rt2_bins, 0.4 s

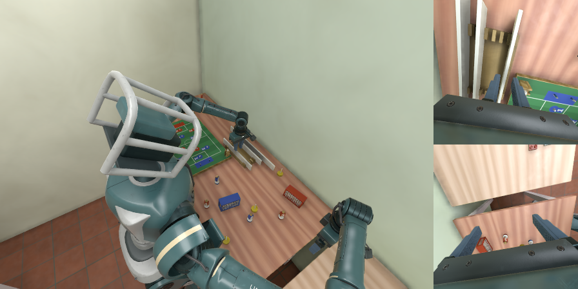R 461 -389 209, 0 0 -100, -100 -3 0, 110. L 546 206 86, 0 0 -100, -100 -1 0, 25. Base. Camera 10 -395 925, 38 59 -72, 85 -53 1

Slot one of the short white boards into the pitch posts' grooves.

0 128 128 128 128 128 128 0 128 133 105 128 128 132 197 128 128 128
